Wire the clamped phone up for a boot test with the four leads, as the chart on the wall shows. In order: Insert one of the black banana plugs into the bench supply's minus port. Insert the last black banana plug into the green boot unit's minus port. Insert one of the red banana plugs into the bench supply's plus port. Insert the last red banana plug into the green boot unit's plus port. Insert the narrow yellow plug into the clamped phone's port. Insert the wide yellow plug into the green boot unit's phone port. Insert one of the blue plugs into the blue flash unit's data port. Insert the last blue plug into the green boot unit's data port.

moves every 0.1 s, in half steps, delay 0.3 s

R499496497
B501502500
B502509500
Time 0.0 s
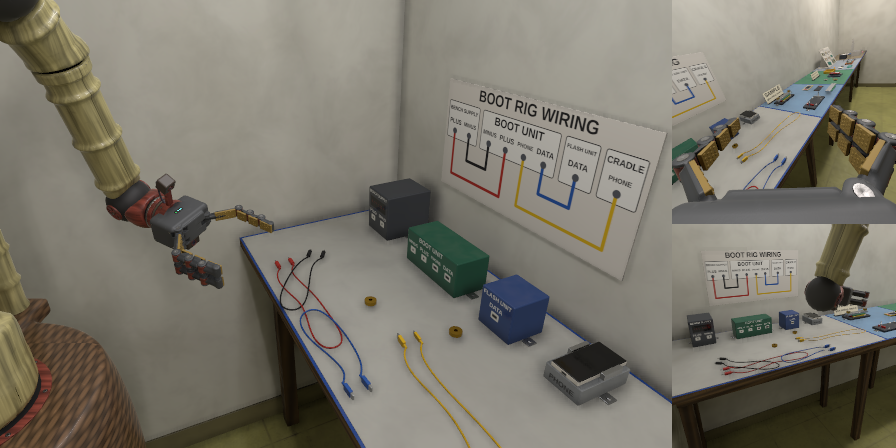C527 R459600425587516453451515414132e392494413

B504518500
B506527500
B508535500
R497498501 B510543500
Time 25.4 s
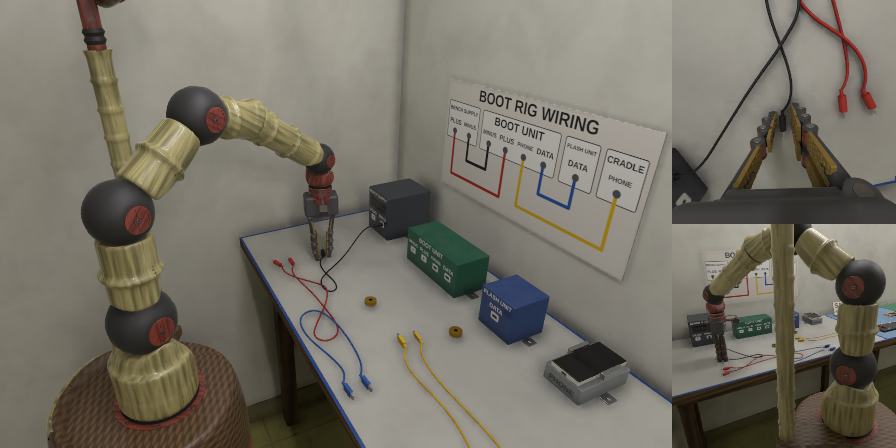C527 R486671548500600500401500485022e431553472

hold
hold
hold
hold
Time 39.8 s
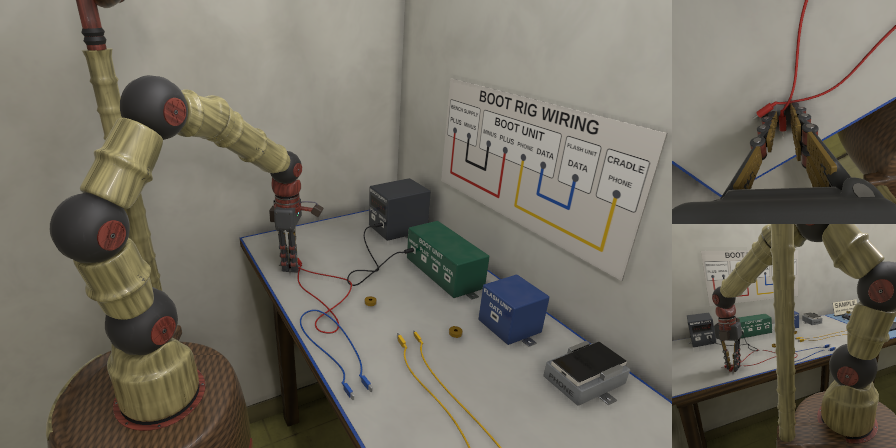C527 R465671532499600500482500402022e418546456

Re496516494
hold
hold
hold
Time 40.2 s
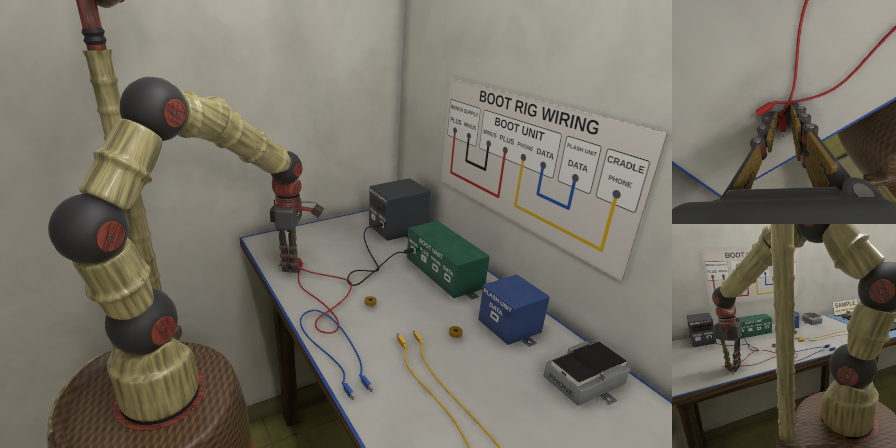C527 R465671532499600500482500402022e417547456

R499502502
R499504504500500500478
hold
R497502501
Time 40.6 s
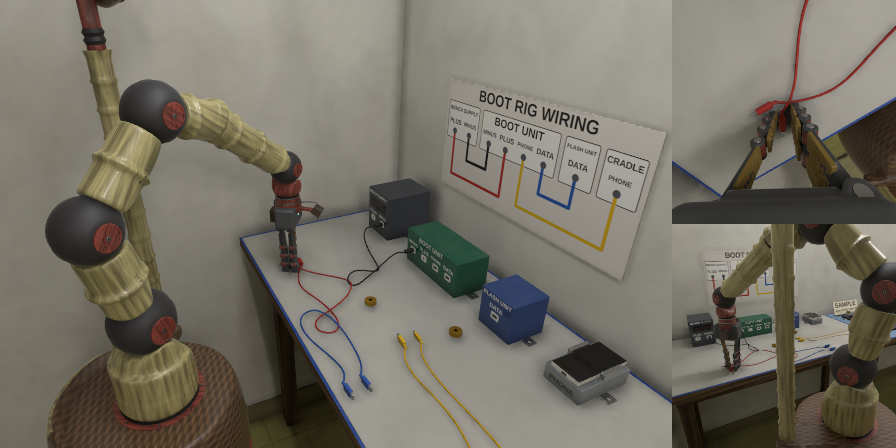C527 R465671532499600500482500402022e417547456

hold
hold
hold
hold
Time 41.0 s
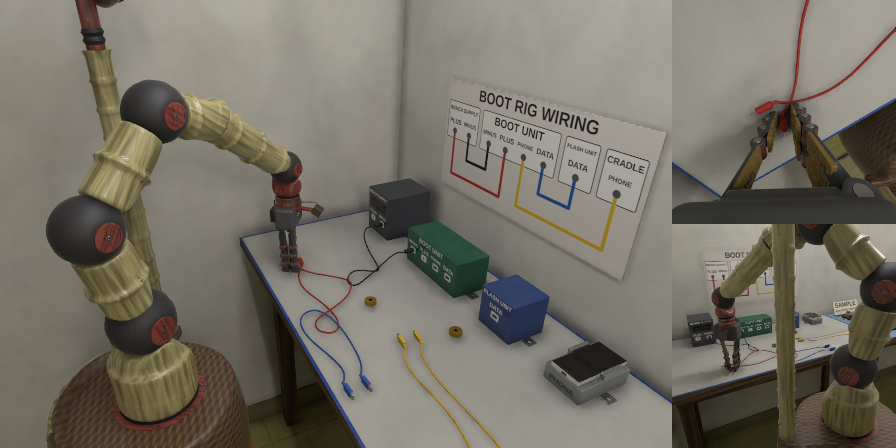C527 R465671533500600500482500402020e418547457

hold
hold
hold
hold
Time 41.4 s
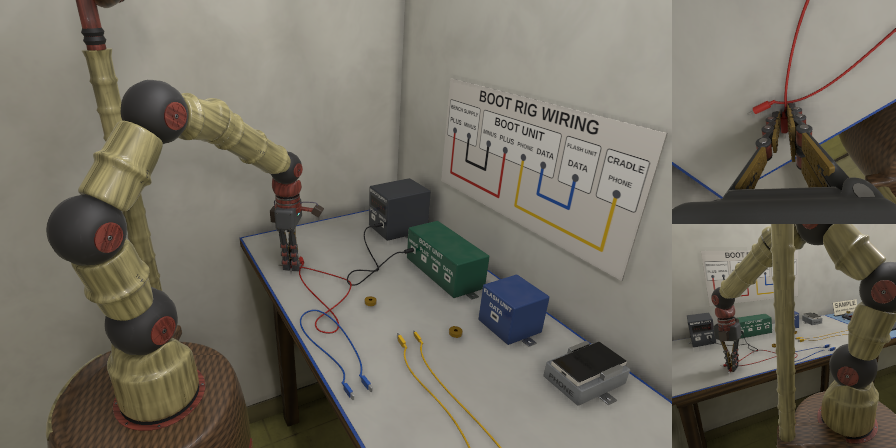C527 R465671533500600500482500402010e418547457

hold
R499490497
R500478500
R504456506
R510438514501504498500
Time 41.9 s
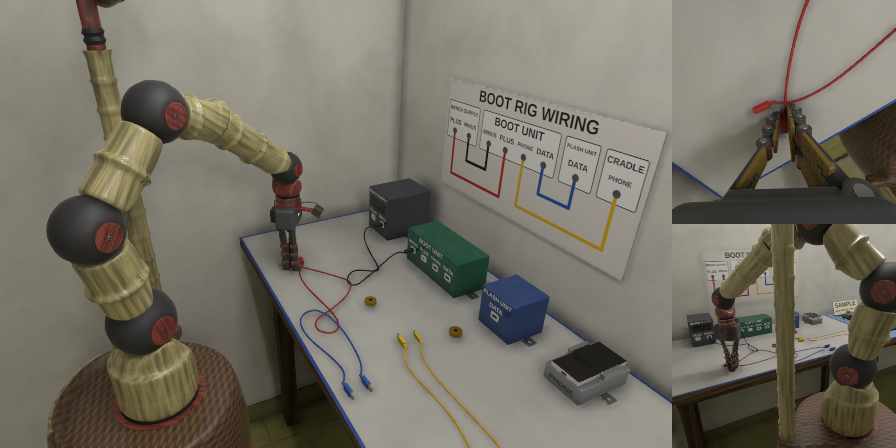C527 R465671533499600500482500402010e418547457

R519436524501516498500
R524450528500528500500
R527470533499542502500
R527484533500554500500
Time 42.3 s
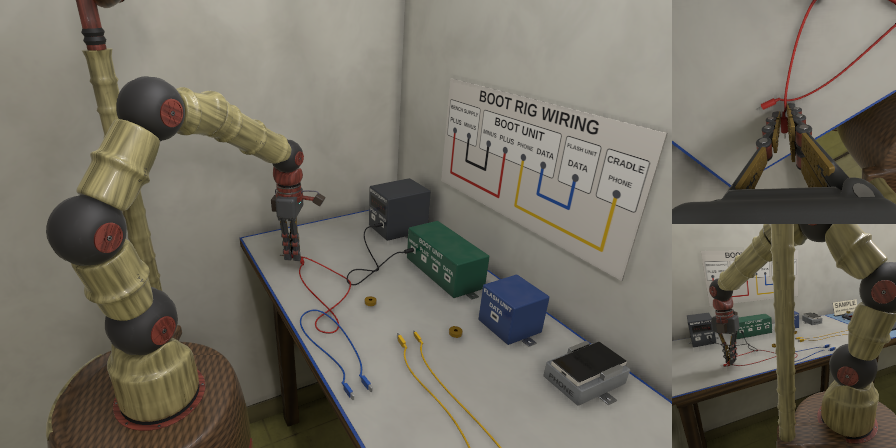C527 R466662535500600501480501402010e417546455

R525492532500560500500
R526494530501560498500
R525494532501560498500
R527494533503562499500
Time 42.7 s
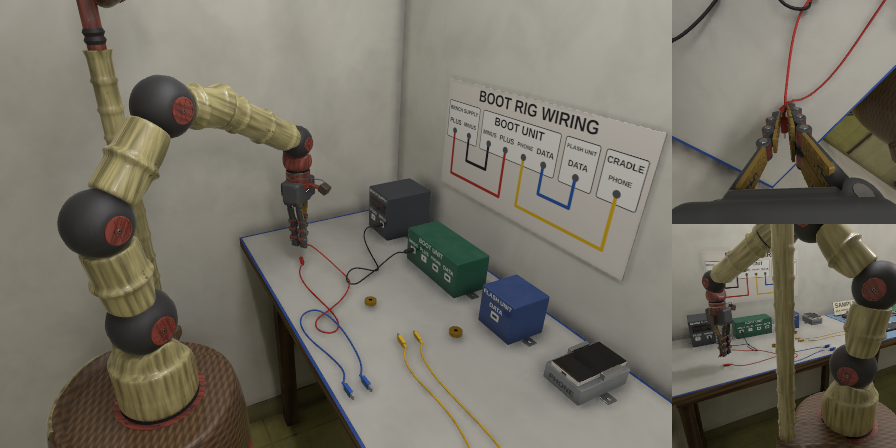C527 R472657542499600500450500413010e420546460

R525494532502562501500
R526494530500562500500
R525494532500560500500
R527494533501560498500
